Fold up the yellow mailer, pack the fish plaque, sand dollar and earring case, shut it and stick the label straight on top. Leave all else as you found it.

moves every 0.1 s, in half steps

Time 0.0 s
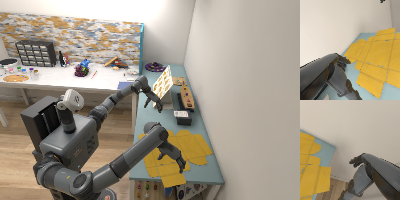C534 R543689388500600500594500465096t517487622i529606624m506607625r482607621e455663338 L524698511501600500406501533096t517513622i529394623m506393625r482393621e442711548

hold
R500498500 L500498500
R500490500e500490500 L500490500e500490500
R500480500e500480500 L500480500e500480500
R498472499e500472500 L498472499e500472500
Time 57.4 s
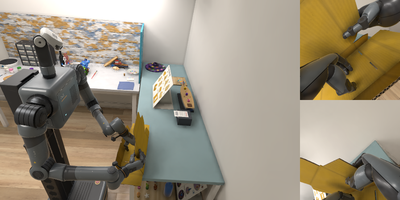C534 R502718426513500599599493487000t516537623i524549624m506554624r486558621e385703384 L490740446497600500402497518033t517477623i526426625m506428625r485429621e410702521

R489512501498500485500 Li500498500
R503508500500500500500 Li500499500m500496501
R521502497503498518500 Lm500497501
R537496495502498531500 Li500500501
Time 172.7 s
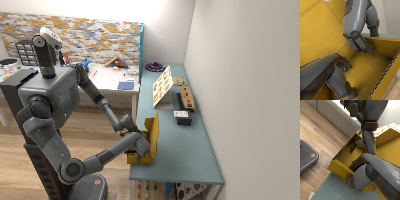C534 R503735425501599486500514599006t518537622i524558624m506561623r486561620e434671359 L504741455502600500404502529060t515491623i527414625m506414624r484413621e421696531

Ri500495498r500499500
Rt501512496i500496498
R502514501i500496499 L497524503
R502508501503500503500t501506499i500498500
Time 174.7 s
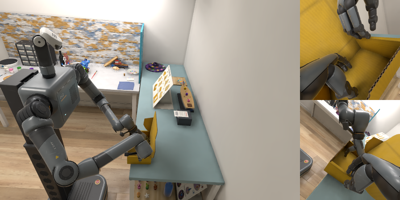C534 R505725422501600502500498600018t517529623i525564624m506563623r486565621e431669355 L504741455502600499404502529060t515490623i527414625m506413624r484414621e421696531

Ri500503501
hold
Ri500503501m500505502
R504526495m500505503
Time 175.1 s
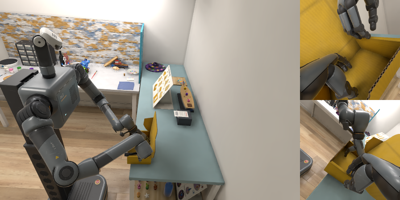C534 R505725421501600502500498600018t517529623i525564624m506564623r486565621e431669354 L504741455502600499404502529060t515491623i527414625m506413624r484414621e421696531

Rm500505503
R504528495
Ri500504502m500506504
hold
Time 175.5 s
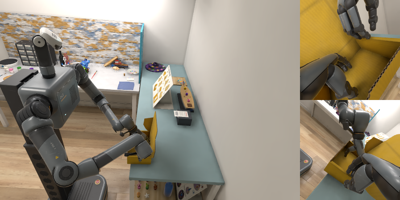C534 R505725422501600502499498600019t517529623i525564625m506564623r486565621e431669355 L504741455502600499404502529060t515490623i527414625m506413624r484414621e421696531

Rm500507504
hold
R505508488495502503500m500507504
R507472477492506506500i500504501
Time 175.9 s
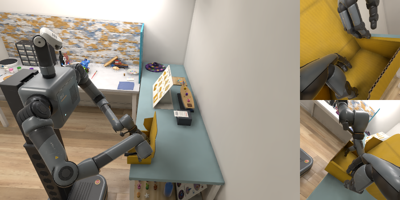C534 R505724420500600500501500600023t517529623i525568626m506569626r486565621e431669354 L504741455502600499404502529061t515491623i527414625m506414624r484414621e421696531

R511450467489512509500i500501500
R512452452485518511500i500498499m500498499
R512466444482522514500m500495498
R516474442484524515500t500499500i500498499m500495497
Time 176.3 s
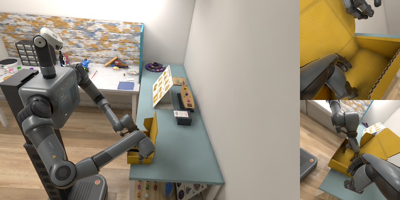C534 R506714410492599492512509599022t517529623i525566625m506568626r486565621e432663350 L504741455502600499404502529061t515492623i527414625m506414624r484414621e421696531

R518480444483524517500e509468489 L495510509502496507500
R515482444483524517500 L488486516502488515500
R515480444482524514500 L487470524504482522500t501501500
R512476444482524514500 L490466526505480528500
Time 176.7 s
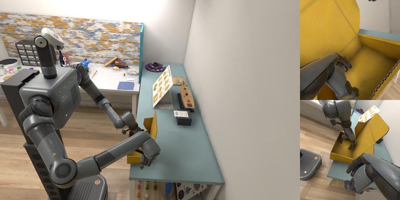C534 R509709396476595481530526592021t517528623i525565625m506565624r486565621e434657348 L502737459490599501402490519061t517492623i527414625m506414625r484413621e422696531

R510476443481524515500 L495476524506482532500
R510478443481524515500 L500482518507484535500
R528484450484518515500 L505490512505490537500
R556488461490510515500 L509498505504496538500
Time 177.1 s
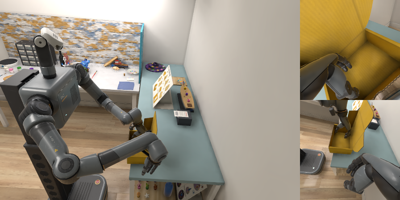C534 R513704384462589475540540582021t517528623i525565625m506565624r486565621e438652349 L501734463464593503407464508062t517492623i527414625m506414625r484413621e428694526

R555492479494504510500 L509510502502498531500
R528496495496500505500 L507528501501500517500
L500530500500500506500
L494516500i500498500
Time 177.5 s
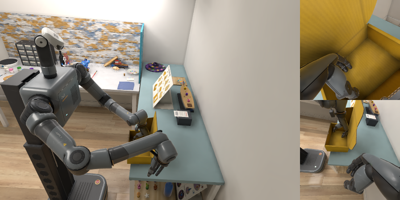C534 R518703382458587473539544581021t517528623i525565625m506565624r486565621e445649357 L503737463454589504411454507060t517492623i527417624m506416625r484413621e433692521

R498502499500500500500 Lm500497500
L497514500i500496501
Li500495501m500497500
Rt515515499i501510500m500488495r501487496 Lm500496500
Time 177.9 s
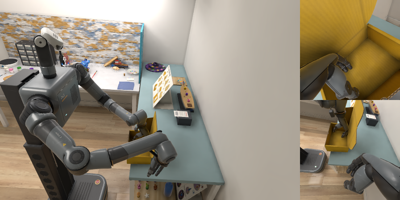C534 R518703382458587473539544581021t517528623i525565625m506565624r486565621e445650357 L503737463455589504411455507058t517493623i527418625m506417625r484413621e433692521

Rt516527491i501516502m500486494r501486494 Li501492500m500495500
Rt514532484i501516501m500487493r501487494 Li501491500m500495500
Rt510529481i501516500m500487492r501487493 Li501491500m500495500
Ri502516499m500488491r501488492 Li501490500m500495500
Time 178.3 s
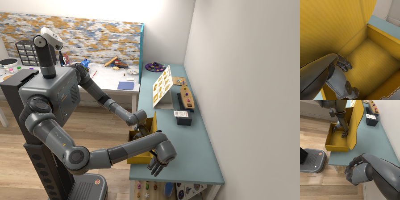C534 R518703382458587473539544581000t536562609i527584626m506548616r487548613e445650357 L502737463455589504411455507059t517493623i527418625m506415624r484413621e433692521

Ri502516498m500489490r501489491 Lm500494500
Ri502516497m500490490r501489491 Li501489500
Ri502515495m500491489r501490490 Li501488500
Ri502515495m500492489r501491490
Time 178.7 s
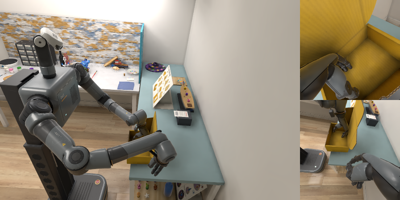C534 R518703382458587473539544581000t539570603i529608621m506532600r488531599e445650357 L502737463455589504411455507060t517493623i527417625m506414624r484413621e433692521

Rt500500501i502515494m500493489r500492489 Li501487499
Rt499500500i501513493m500496491r500493489 Lm500495500
Rt500500499m500498493r500496491 Li501486499
Ri501506496m500500495r500499494
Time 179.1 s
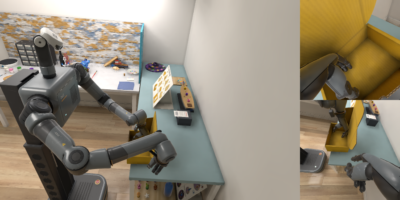C534 R518703382458587473539544581000t539570602i531621616m506527589r489523586e445650357 L502737463455589504411455507061t517493623i527417625m506414624r484413621e433692521

Rm500501495r500500495 Li501486499
Ri501506496m500501496r500500495 Li501485499
R506504500i501506496m500501496r500501495 Lm500495501
Ri501505496m500501496r500501496 Li502484499
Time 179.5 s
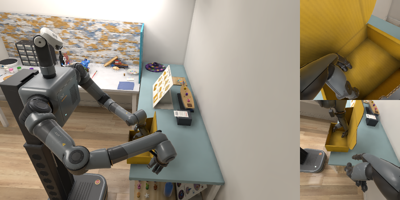C534 R518703382458587473539544581000t539570602i531628612m506528583r489524580e445650357 L502737463455589504411455507061t517493623i527416625m506413624r484413621e433692521

Ri501505496m500501496r500501496
Ri501505495m500502496r500501496 Li502483498
Ri501505495m500502496r500502496
R507506504i501505495m500502496r500502496 Li502483498
